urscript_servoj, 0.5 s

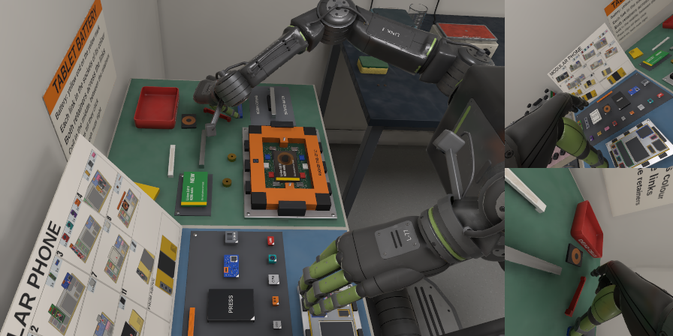R joints 102 28 -121 71 61 -88 64, 599 -337 22, -30 -51 -80, 87 -50 0, 71, tips 15 -13 123, 15 104 124, 7 43 74, -10 41 66, -21 39 59. L joints 113 70 -72 118 88 -97 47, 409 297 247, 0 0 -100, -100 0 0, 96, tips 15 12 123, 21 -106 124, 4 -106 125, -13 -107 122, -28 -104 102. Torso joints 335. Base. Camera 577 536 710, -7 -68 -73, -100 3 7
servoj([1.7764, 0.4813, -2.1067, 1.2422, 1.0732, -1.5425, 1.1174]) # right
rq_move(66) # right
set_thumb([0.015, -0.013, 0.123]) # right
set_index([0.015, 0.104, 0.124]) # right
set_middle([0.007, 0.043, 0.074]) # right
set_ring([-0.010, 0.041, 0.066]) # right
set_little([-0.021, 0.039, 0.059]) # right
servoj([1.9808, 1.2242, -1.2592, 2.0624, 1.5437, -1.6843, 0.8258]) # left
rq_move(0) # left
set_thumb([0.015, 0.012, 0.123]) # left
set_index([0.021, -0.106, 0.124]) # left
set_middle([0.004, -0.106, 0.125]) # left
set_ring([-0.013, -0.107, 0.122]) # left
set_little([-0.028, -0.104, 0.102]) # left
set_torso([0.335])
set_base([0.000, 0.000, 0.0000])

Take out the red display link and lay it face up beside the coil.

servoj([1.7853, 0.9067, -1.9347, 1.5586, 1.0721, -1.1378, 1.3517]) # right
set_index([0.015, 0.106, 0.124]) # right
set_ring([-0.010, 0.040, 0.065]) # right
servoj([1.9791, 1.2241, -1.2603, 2.0627, 1.5418, -1.6826, 0.8257]) # left
set_base([0.000, 0.000, 0.0002])
